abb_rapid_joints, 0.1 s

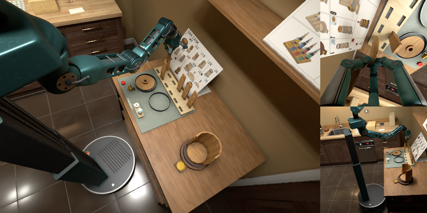R joints -4 55 59 -12 -70 -149, 730 50 232, 14 16 -98, -91 40 -7, 4, tips 0 -16 153, 7 4 149, -6 4 150. Torso joints 811. Base. Camera 34 -405 925, 43 26 -86, 68 -72 12
MoveAbsJ [-4.2,55.2,58.5,-11.6,-70.0,-148.5], vmax, fine, tool0;
g_MoveTo 4.0;
Set_thumb [0.0,-15.8,152.6];
Set_index [6.9,4.0,149.2];
Set_middle [-6.2,3.6,149.8];
Set_torso [811.5];
Set_base [0.0,0.0,0.0];

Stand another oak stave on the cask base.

MoveAbsJ [1.1,51.8,69.3,-10.2,-78.3,-148.6], vmax, fine, tool0;
g_MoveTo 13.7;
Set_thumb [0.0,13.2,133.6];
Set_index [-9.1,-12.0,134.2];
Set_middle [11.8,-14.4,131.8];
Set_base [0.1,0.0,0.0];
